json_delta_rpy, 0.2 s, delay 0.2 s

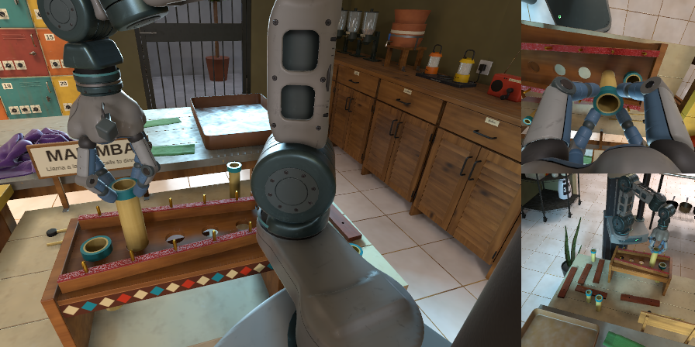R 447 131 1027, 1 0 -100, 86 50 1, 43, tips 0 -31 156, 31 0 157, 0 31 157, -31 0 157. Base. Camera -37 239 1302, 66 -57 -49, -64 -77 2

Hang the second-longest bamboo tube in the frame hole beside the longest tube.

{"arm": {"position": {"x": -0.4, "y": -0.4, "z": -32.3}, "rotation": {"roll": -0.1, "pitch": 0.0, "yaw": -1.3}, "grip": 0.17}}
